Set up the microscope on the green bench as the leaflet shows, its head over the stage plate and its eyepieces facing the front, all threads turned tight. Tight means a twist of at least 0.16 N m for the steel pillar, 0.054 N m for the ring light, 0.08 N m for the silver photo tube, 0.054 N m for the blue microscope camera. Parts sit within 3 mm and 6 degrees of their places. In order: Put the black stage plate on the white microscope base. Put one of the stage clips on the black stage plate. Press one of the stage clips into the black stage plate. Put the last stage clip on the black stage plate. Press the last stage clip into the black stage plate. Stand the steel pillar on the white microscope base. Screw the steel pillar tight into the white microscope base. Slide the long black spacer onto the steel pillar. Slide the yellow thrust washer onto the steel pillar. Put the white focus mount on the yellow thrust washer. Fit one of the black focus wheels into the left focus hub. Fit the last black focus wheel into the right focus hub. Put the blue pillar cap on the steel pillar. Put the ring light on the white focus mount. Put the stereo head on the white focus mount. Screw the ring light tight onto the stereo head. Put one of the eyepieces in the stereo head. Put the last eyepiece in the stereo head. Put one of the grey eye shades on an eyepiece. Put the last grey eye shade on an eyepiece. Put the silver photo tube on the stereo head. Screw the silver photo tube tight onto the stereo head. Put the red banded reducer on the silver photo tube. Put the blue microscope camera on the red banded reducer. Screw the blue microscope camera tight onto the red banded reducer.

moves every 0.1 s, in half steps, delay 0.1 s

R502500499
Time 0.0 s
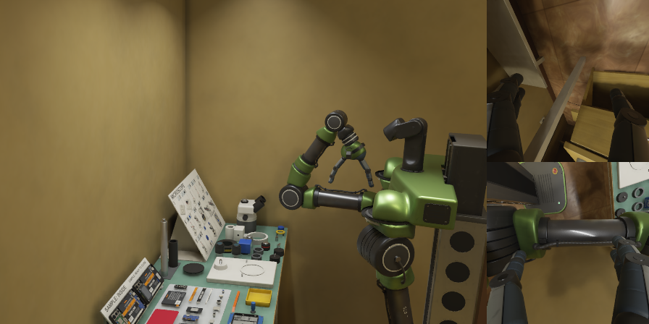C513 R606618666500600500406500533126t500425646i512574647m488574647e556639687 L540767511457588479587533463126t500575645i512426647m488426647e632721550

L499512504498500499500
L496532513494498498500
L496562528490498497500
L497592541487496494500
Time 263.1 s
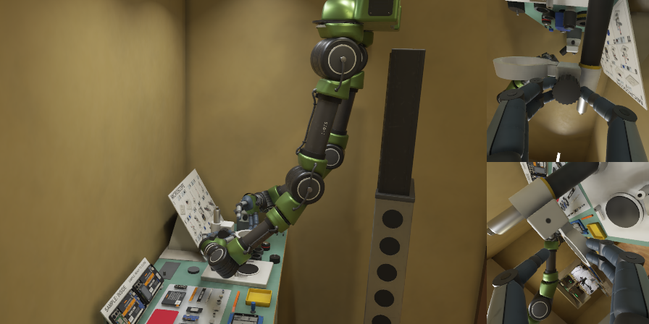C513 R507659654480534408554582519055t500463646i512536647m488536646e592598692 L488661632524503597403499524032t500525644i512475646m488476646e552598582

hold
hold
Lt500479493i500520493m500519493
Lt500493498i500507498m500507498
Lt500501500i500499500m500499500
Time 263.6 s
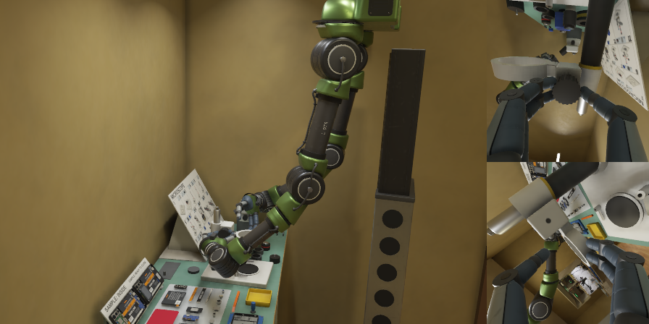C513 R507659654480534408554582519055t500463646i512536647m488536646e592598692 L488661632524503597403499524036t500527644i512473646m488474646e552598582

Lt500502500i500498500m500498500
Lt500503500i500497500m500497500
Lt500503500i500496500m500496500
Lt500508500i500492500m500492500
Lt500507501
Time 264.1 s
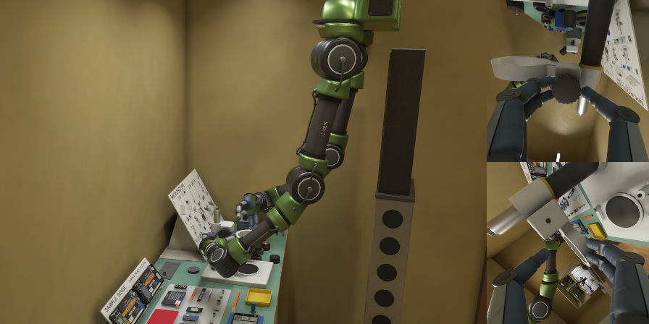C513 R507659654480534408554582519055t500463646i512536647m488536646e592598692 L488661632524503597403499524047t500532644i512468646m488469646e552598582

hold
Lt500503501
R503498503
R507498519
R512496539499500498500 L501500496
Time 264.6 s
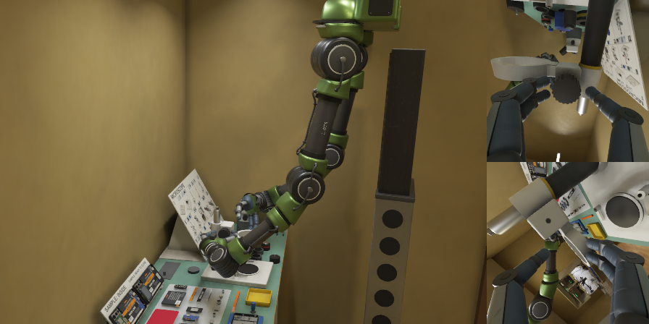C513 R507659655480534408554582519055t500463646i512536647m488536646e592598692 L488661632524503597403499524054t500536645i512465646m488465646e552598582

R519478562487500486500 L498498479m500499501
R530456577475500472500 L500498456499502504500
R540434585460498457500 L525496434493510517500
R546420586452498449500 L560498424485524531500
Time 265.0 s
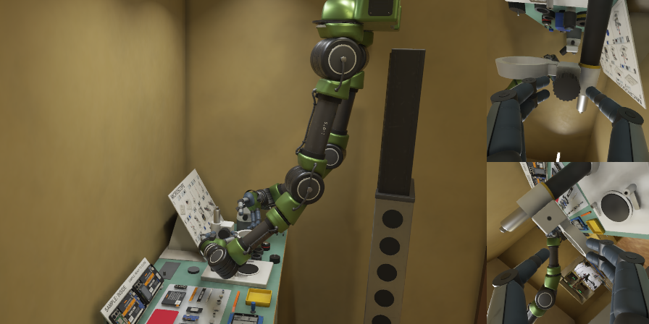C513 R511655665483528406561578512055t500463646i512536647m488536646e594599694 L488661628524504597403498524055t500536645i512465646m488464647e551598581

R544414584447496445500 L598498427478536548500
R545410582443496444500 L622500438476544560500
R545410580441494445500 L633502458475550566500
R544412579441494445500 L631506478477554566500
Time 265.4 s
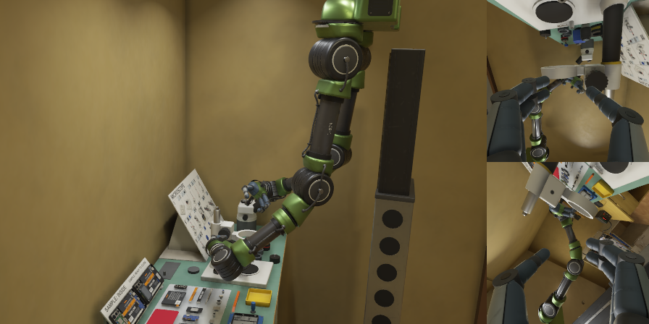C513 R518640679489502401583555492055t500463646i512536647m488536646e598599693 L504661616538524589413476544055t500536645i512465646m488464647e564599582

R541418574446494451500 L620506504477556566500
R537426567450494456500 L609508526477558564500
R531440551460494465500 L597510547480560563500
R523458536470496475500 L586512563480562561500
